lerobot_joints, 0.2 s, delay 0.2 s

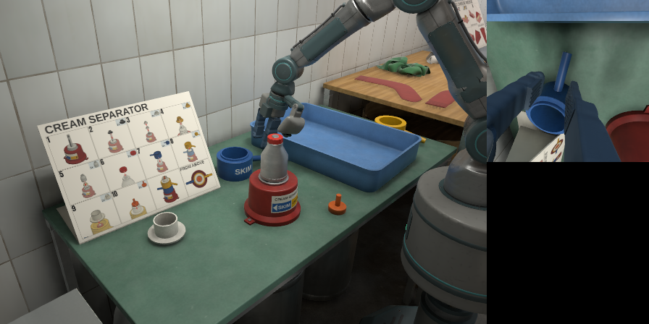R joints -10 30 102 5 33 -59, 622 120 92, 23 9 -97, -89 42 -17, 36. Torso joints 103. Base. Camera 36 1102 637, 50 -73 -47, -83 -56 0
{"j1.pos": -10.4, "j2.pos": 30.4, "j3.pos": 102.3, "j4.pos": 4.6, "j5.pos": 33.3, "j6.pos": -58.5, "grip.pos": 40, "t1.pos": 103.0, "forward.pos": 0.0, "left.pos": 0.0, "turn_left.pos": 0.0}

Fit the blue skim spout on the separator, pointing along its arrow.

{"j1.pos": -10.5, "j2.pos": 32.1, "j3.pos": 101.9, "j4.pos": 4.9, "j5.pos": 32.0, "j6.pos": -59.3, "grip.pos": 40, "t1.pos": 103.0, "forward.pos": 0.0, "left.pos": 0.0, "turn_left.pos": 0.0}
